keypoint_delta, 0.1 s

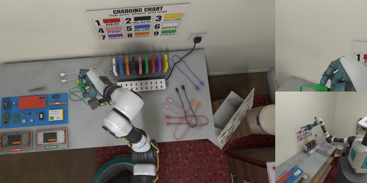R -206 718 141, -72 68 -12, -23 -7 97, 4, tips 17 33 106, 18 60 108, 7 45 63, -10 43 56, -22 42 51. Base. Camera 2091, -1 99 17, 100 1 0

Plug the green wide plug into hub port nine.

R496500499500500505502501496t500504498i501495498m500500500r500500500l500500500 B473488482
